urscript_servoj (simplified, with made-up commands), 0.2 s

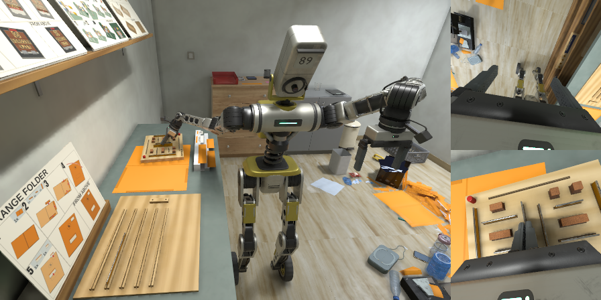R joints -59 7 113 50 -102 64 -51, -386 -614 892, 6 -60 -80, -100 -9 -1, 3. L joints 130 30 -110 81 -56 97 -133, 464 156 1226, 0 0 -100, 0 -100 0, 110. Torso joints 466. Base. Camera 1030 -352 1603, -87 9 -48, 9 100 2
right: servoj([-1.0335, 0.1175, 1.9803, 0.8794, -1.7757, 1.1148, -0.8937])
right: rq_move(249)
left: servoj([2.2768, 0.5167, -1.9282, 1.4146, -0.9805, 1.6921, -2.3168])
left: rq_move(0)
set_torso([0.466])
set_base([0.000, 0.000, 0.0000])

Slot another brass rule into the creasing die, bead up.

right: servoj([-1.0050, 0.1062, 1.9908, 0.8834, -1.7594, 1.0833, -0.9294])
right: rq_move(255)
left: servoj([2.2768, 0.5157, -1.9281, 1.4141, -0.9804, 1.6922, -2.3165])
set_base([0.000, 0.000, 0.0003])
